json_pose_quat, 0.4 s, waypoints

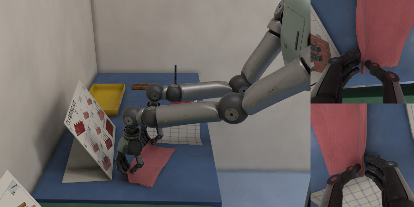R 633 -146 884, 10 1 -99, 95 -31 9, 11, tips 0 -12 144, 23 14 146, 0 16 147, -23 13 146. L 701 63 885, 11 -2 -99, -94 32 -11, 12, tips 0 15 144, 23 -12 146, 0 -14 147, -23 -13 146. Base. Camera 518 1167 1699, 6 -90 -43, -100 -6 -2
{"right": {"position": [0.633, -0.146, 0.884], "rotation": [0.024, 0.808, 0.586, 0.045], "gripper": 0.011, "thumb": [0.000, -0.012, 0.144], "index": [0.023, 0.014, 0.146], "middle": [0.000, 0.016, 0.147], "ring": [-0.023, 0.013, 0.146]}, "left": {"position": [0.701, 0.063, 0.885], "rotation": [0.038, -0.580, 0.812, -0.042], "gripper": 0.012, "thumb": [0.000, 0.015, 0.144], "index": [0.023, -0.012, 0.146], "middle": [0.000, -0.014, 0.147], "ring": [-0.023, -0.013, 0.146]}, "base": [0.000, 0.000, 0.000]}

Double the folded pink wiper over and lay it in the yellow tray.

{"right": {"position": [0.639, -0.147, 0.893], "gripper": 0.055, "thumb": [0.000, -0.038, 0.145], "index": [0.023, 0.036, 0.146], "middle": [0.000, 0.036, 0.146], "ring": [-0.023, 0.036, 0.146]}, "left": {"position": [0.706, 0.061, 0.895], "gripper": 0.055, "thumb": [0.000, 0.037, 0.145], "index": [0.023, -0.036, 0.146], "middle": [0.000, -0.036, 0.146], "ring": [-0.023, -0.036, 0.147]}}
